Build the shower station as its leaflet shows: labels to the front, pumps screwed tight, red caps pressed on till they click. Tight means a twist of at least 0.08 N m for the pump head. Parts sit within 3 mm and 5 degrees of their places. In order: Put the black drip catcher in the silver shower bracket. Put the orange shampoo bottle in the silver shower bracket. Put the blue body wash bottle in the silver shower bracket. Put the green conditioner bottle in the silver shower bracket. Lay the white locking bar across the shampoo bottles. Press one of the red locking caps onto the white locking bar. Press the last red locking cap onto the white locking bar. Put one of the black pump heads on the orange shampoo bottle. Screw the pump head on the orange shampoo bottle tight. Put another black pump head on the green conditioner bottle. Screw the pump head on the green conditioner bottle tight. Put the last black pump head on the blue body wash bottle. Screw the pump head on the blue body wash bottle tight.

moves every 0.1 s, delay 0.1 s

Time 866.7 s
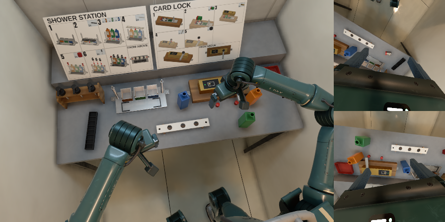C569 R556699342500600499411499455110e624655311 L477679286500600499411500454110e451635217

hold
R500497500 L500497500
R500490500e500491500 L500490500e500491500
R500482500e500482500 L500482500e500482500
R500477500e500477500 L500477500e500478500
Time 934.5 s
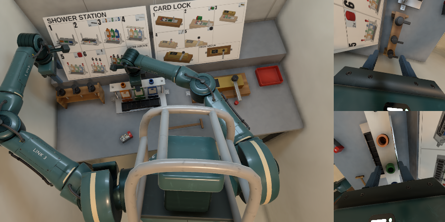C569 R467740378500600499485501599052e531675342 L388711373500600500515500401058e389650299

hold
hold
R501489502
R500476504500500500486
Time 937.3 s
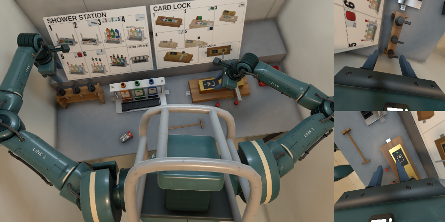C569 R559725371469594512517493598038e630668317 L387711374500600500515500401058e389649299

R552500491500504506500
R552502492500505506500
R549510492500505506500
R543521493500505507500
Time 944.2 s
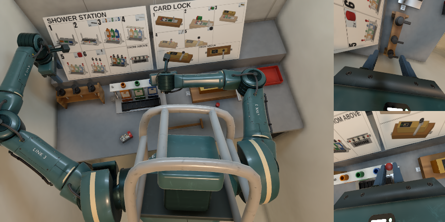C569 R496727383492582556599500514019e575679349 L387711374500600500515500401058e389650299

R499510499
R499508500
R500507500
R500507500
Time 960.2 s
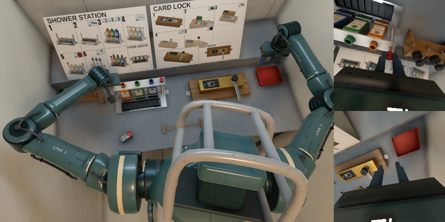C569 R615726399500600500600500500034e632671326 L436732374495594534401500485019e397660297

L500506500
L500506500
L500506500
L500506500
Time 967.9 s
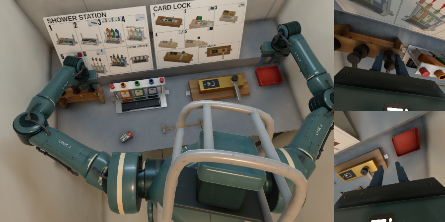C569 R615726399500600500600500500034e632672326 L411744372500600500599500516031e400663303

L500464500
L500451500
L501447499e498483492
L506445500
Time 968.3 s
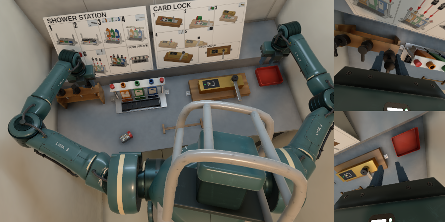C569 R615726399500600500600500500034e632672326 L411730372500600500599500516031e399660300

L514448500
L529456501
L542467502
L550482503500499500500
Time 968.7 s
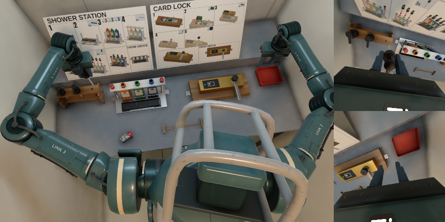C569 R615726399500600500600500500034e632671326 L418708373500600500599500516031e399653300

L553495504e513489518
L549504504e514491519
L541508503e513496518
L530508501500499499500e509498512
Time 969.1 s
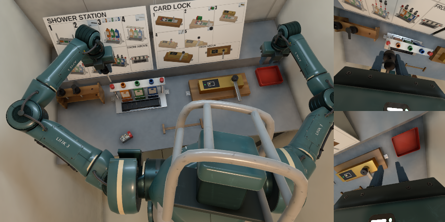C569 R615726399500600500600500500034e632671326 L439704374500600500599500517031e405648308

L519506501
L509503501
hold
hold
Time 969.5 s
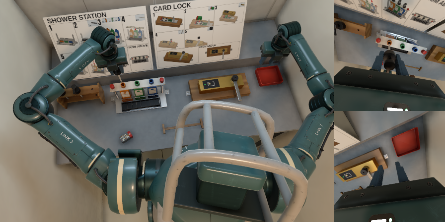C569 R615726399500600500600500500034e632671326 L448707375500600500598500518031e408648312

hold
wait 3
L499504499
L499508498500500501500
L499514499
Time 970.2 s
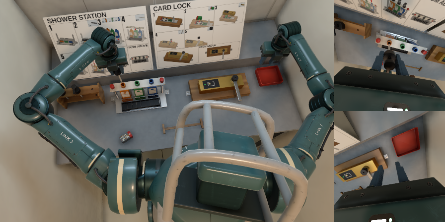C569 R615726399500600500600500500034e632671326 L448708375500600500598500518031e408648312

L500519500
L500524500
L500527500
L500527500
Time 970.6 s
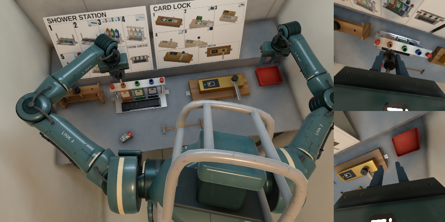C569 R615726399500600500600500500034e632671326 L448717375499600500598501518031e408651312

L500523501
L500517500
L500510500
L500504500
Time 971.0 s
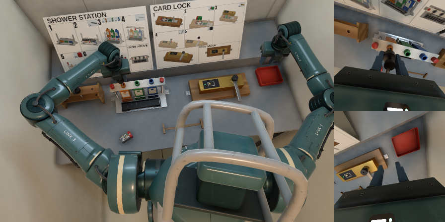C569 R615726399500600500600500500034e632671326 L448726375499600500598501518031e408655314

hold
hold
L500500500
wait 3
L501506501499499499500
L501512501
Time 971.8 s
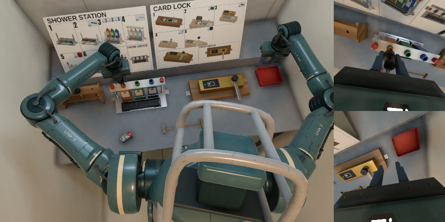C569 R615726399500600500600500500034e632671326 L448727375500600500598500518031e408655314

L501514501
L500513500
L500511500
L500509500
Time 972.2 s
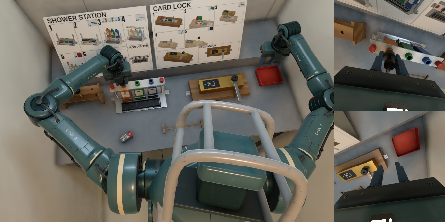C569 R615726399500600500600500500034e632671326 L448733375500600499598500518031e408657315

L500506500
L500505500
L500505500
L500505500
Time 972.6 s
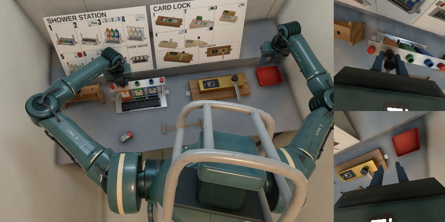C569 R615726399500600500600500500034e632671326 L448735375500600500598500518031e409658315

L500503500
L500501500
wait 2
L500502500e501498501
L500504500500504500500e501498501
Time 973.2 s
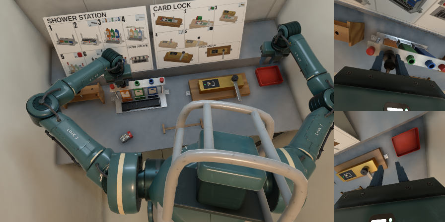C569 R615726399500600500600500500034e632671326 L448737375500600500598500518031e409659316

L500503500500523500500e501500501
L500502500501543500500
L500502500501553500500
L500502500501556500500
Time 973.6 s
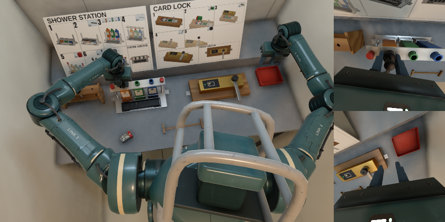C569 R615726399500600500600500500034e632672326 L448737375500600500599500486031e409659316

L500501501501556500500e500500500
L501501501501556500500
L501501500501556500500
L501501500501556500500
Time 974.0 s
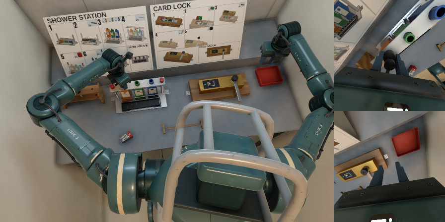C569 R615726399500600500600500500034e632672326 L448737375500600499556500417031e409659316

L500501500501556500500
L500501501501555500500e500500500
L500501501501555500500
L501501501501556500500
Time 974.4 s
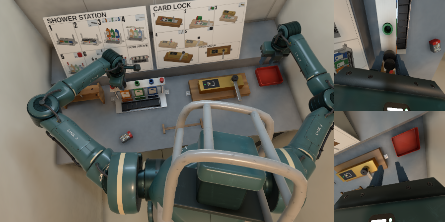C569 R615726399500600500600500500034e632672326 L448738375500600499477499403031e409660316

L501501500501555500500
L501501500501555500500e500499500
L501501500501555499500
L501501501501556499500
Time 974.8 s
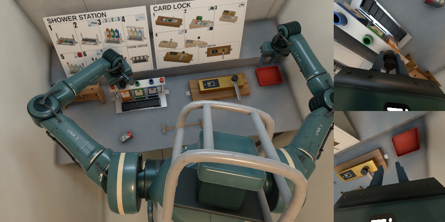C569 R615726399500600500600500500034e632671326 L448738375499600499413499452031e409661316

L500500501500556499500
L500500500500552499500
L501500500501532499500
L501500500501511500513
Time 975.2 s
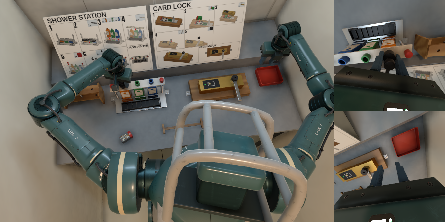C569 R615726399500600500600500500034e632671326 L448738375500600499405500530031e408662316

hold
hold
L500500500500500499500
hold
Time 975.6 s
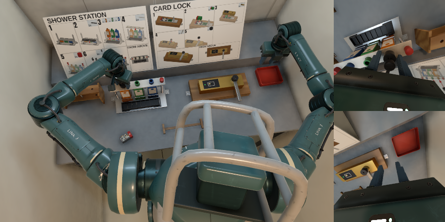C569 R615726399500600500600500500034e632671326 L449738375500600500408500540044e408662315

hold
hold
L500486500e500491499
L499472499
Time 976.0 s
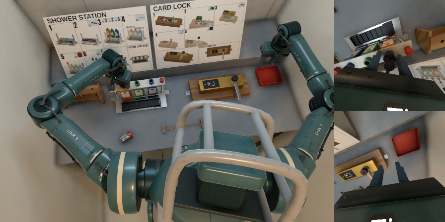C569 R615726399500600500600500500034e632671326 L449738375500600500408500540044e408662315

L500467499500496500500
L500472499500490500500
L500483500499473500500
L500494500499457500500
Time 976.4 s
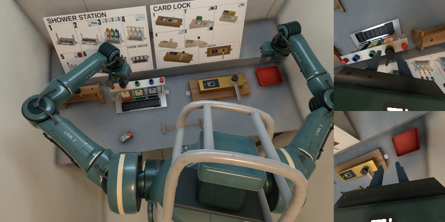C569 R615726399500600500600500500034e632672326 L449725375500600500406500533044e407657313

L500500501499450500500e502496502
L500500500499449500500
L500500500500448500500
L500501500500448500500
